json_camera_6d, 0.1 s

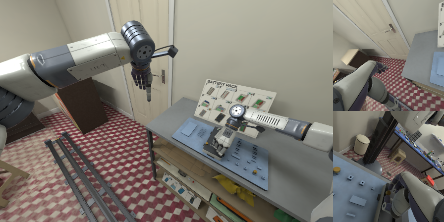R 295 217 589, 0 82 58, -71 41 -58, 8, tips 18 31 107, 18 63 108, 6 44 74, -10 40 66, -21 40 59. L -83 -82 490, 0 81 58, 23 57 -79, 96, tips 15 12 123, 21 -106 124, 4 -106 125, -13 -107 122, -28 -104 102. Base. Camera 560, 0 -81 -58
{"right": {"position": [0.295, 0.217, 0.589], "rotation": [0.706, 0.408, -0.579, -0.708, 0.405, -0.578], "gripper": 0.008, "thumb": [0.018, 0.031, 0.107], "index": [0.018, 0.063, 0.108], "middle": [0.006, 0.044, 0.074], "ring": [-0.010, 0.040, 0.066], "little": [-0.021, 0.040, 0.059]}, "left": {"position": [-0.083, -0.082, 0.490], "rotation": [0.974, -0.132, 0.184, 0.226, 0.568, -0.792], "gripper": 0.096, "thumb": [0.015, 0.012, 0.123], "index": [0.021, -0.106, 0.124], "middle": [0.004, -0.106, 0.125], "ring": [-0.013, -0.107, 0.122], "little": [-0.028, -0.104, 0.102]}, "base": [0.000, 0.000, 0.000]}

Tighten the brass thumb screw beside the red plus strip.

{"right": {"position": [0.294, 0.217, 0.589], "rotation": [0.706, 0.407, -0.580, -0.709, 0.406, -0.577], "gripper": 0.001, "thumb": [0.018, 0.036, 0.107], "index": [0.019, 0.058, 0.108], "middle": [0.006, 0.044, 0.074], "ring": [-0.010, 0.040, 0.066], "little": [-0.021, 0.040, 0.059]}, "left": {"position": [-0.083, -0.082, 0.490], "rotation": [0.974, -0.132, 0.184, 0.226, 0.567, -0.792], "gripper": 0.096, "thumb": [0.015, 0.012, 0.123], "index": [0.021, -0.106, 0.124], "middle": [0.004, -0.106, 0.125], "ring": [-0.013, -0.107, 0.122], "little": [-0.028, -0.104, 0.102]}, "base": [0.000, 0.000, 0.000]}
